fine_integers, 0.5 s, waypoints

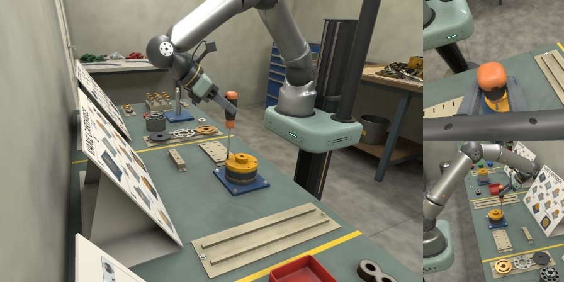R 465 194 230, -75 21 -63, 27 96 0, 33. Base. Camera 816 794 447, -40 -81 -42, -90 44 2
46491,19365,22990,-3102,-22352,-1453,3254,0,0,0

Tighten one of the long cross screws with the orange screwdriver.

46463,19306,22794,-5576,-21975,-2597,21,4,-2,0
